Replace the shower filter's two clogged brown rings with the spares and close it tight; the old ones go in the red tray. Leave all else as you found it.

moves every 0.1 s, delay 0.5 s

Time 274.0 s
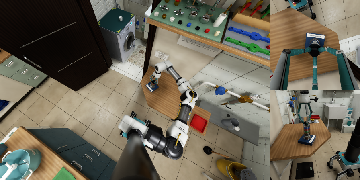C569 R554755378501600501478500598027t500478698i517510699m484509699e596670300

R499499499500576501500
R499500499500577500500t500501500
R499499498500577500500t500503500m500495499
R498499498500577500500
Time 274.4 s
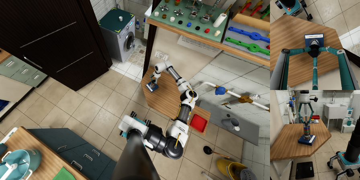C569 R553755378501600500506500600033t500475698i519512699m481512699e596671301

R498499498500577500500m501494499
R498499499500577500500m501494499
R498499499500577500500m501493499
R498499500501577500500m502494499
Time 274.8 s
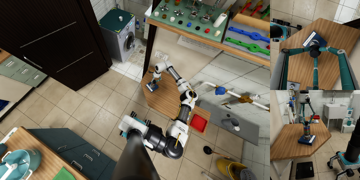C569 R553755378500600500577500564036t500475697i520512699m481515699e596672300

R499499499500577500500
R500499499500577500500m503499500
R499499500500577500500
R499499500500577500500m503499500
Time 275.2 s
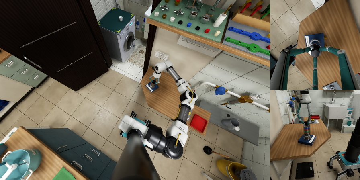C569 R553755378500600500599500486034t500477697i521512699m479512698e596673300

R498499500500577499500e498509498
R499499500500577499500
R499499500500577500500
R499499500500577500500i498500499
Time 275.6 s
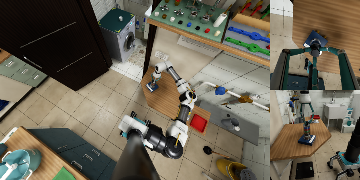C569 R553755378500600500557500418033t500477697i521512699m481510698e597674300

R499499500500577500500m501498499
R499499499500577500500
R499499499500577500500i498500499
R499499499500577500500i497500499
